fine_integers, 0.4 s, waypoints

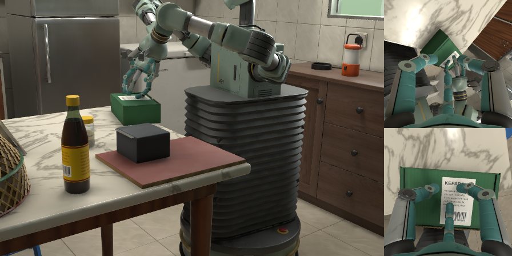R 496 -69 99, 48 -5 -87, -52 -82 -24, 42, tips 0 -27 146, 23 14 147, -26 20 146. L 531 116 207, 12 -60 -79, 92 -23 31, 45, tips 0 30 147, 26 -16 147, -26 -15 147. Base. Camera 1167 1528 453, -49 -83 -27, -86 50 2
49634,-6867,9874,-27985,9069,-7460,4182,0,-2741,14647,2332,1378,14679,-2562,1954,14554,53066,11599,20679,20637,14539,-3501,4499,0,3014,14650,2649,-1575,14665,-2648,-1518,14653,0,0,0

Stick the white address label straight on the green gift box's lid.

50773,-7110,8257,-27923,9077,-7831,5447,0,-2750,14646,2348,1398,14688,-4417,2378,15239,53247,11637,20510,20643,14551,-3532,4504,0,3015,14655,2637,-1574,14670,-2643,-1506,14658,21,4,2
